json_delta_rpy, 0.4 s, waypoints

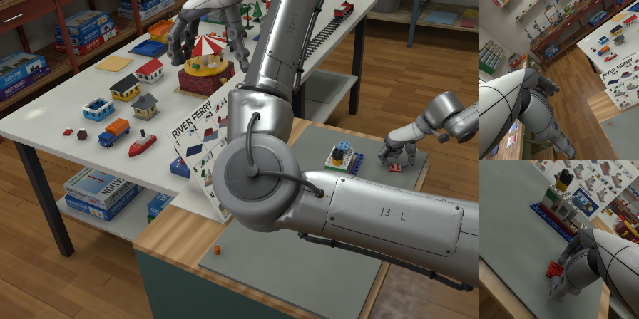R 406 -571 23, 0 0 -100, 98 18 0, 13, tips 16 30 122, 18 72 123, 7 47 80, -11 43 72. L 675 -5 599, 0 0 -100, -100 0 0, 104, tips 9 10 133, 25 -112 135, 6 -113 135, -11 -113 131. Base. Camera 293 661 957, 37 -71 -60, -90 -42 -6

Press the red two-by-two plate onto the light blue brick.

{"right": {"position": {"x": -0.6, "y": -0.1, "z": -0.4}, "grip": 0.04, "thumb": {"thumb_x": 1.3, "thumb_y": 7.1, "thumb_z": 0.0}, "index": {"index_x": 0.5, "index_y": -6.5, "index_z": 0.1}, "middle": {"middle_x": -0.1, "middle_y": 0.1, "middle_z": -0.3}, "ring": {"ring_x": 0.0, "ring_y": 0.0, "ring_z": 0.1}}, "left": {"position": {"x": -0.2, "y": 0.2, "z": 0.1}}}
